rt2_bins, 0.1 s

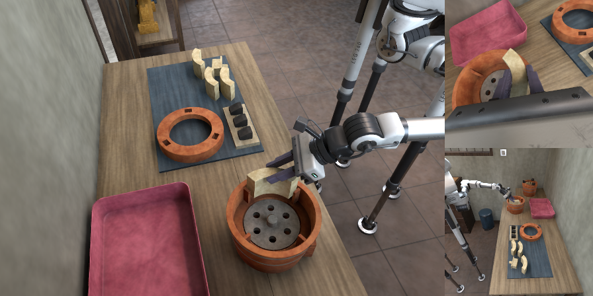R 772 -16 196, 52 -57 -64, -74 -67 -1, 30. Base. Camera 1158 250 834, -43 -49 -76, -71 70 -5

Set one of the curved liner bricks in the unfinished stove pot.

0 128 128 122 128 128 128 254 128 128 128
